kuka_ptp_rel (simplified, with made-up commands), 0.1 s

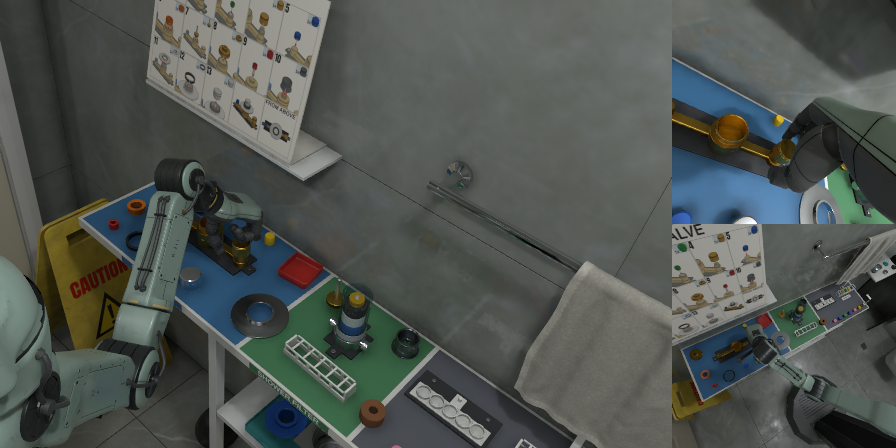R joints -35 34 94 -24 -98 32, 659 318 68, 1 0 -100, 99 -13 1, 29, tips 21 27 149, 20 96 151, 8 52 90, -14 49 80. Torso joints 493. Camera 7 -450 988, 61 47 -64, 68 -72 12

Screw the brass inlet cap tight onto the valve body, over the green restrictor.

PTP_REL {A1 0.25, A2 -0.88, A3 1.66, A4 0.04, A5 -0.62, A6 -0.52}
GRIP(16.6)
